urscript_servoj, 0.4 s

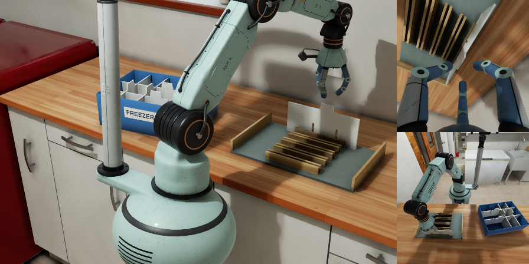R joints 15 30 77 1 69 -16, 547 -151 188, -1 0 -100, 100 1 -1, 46, tips 0 -31 147, 27 15 147, -27 15 147. Torso joints 311. Base. Camera -988 -792 882, 71 54 -46, 60 -80 -2
servoj([0.2703, 0.5239, 1.3439, 0.0191, 1.1974, -0.2825])
rq_move(173)
set_thumb([0.000, -0.031, 0.147])
set_index([0.027, 0.015, 0.147])
set_middle([-0.027, 0.015, 0.147])
set_torso([0.311])
set_base([0.000, 0.000, 0.0000])

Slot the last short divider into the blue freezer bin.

servoj([0.2709, 0.5290, 1.3495, 0.0162, 1.1837, -0.2808])
rq_move(197)
set_thumb([0.000, -0.019, 0.147])
set_index([0.016, 0.009, 0.147])
set_middle([-0.016, 0.009, 0.147])
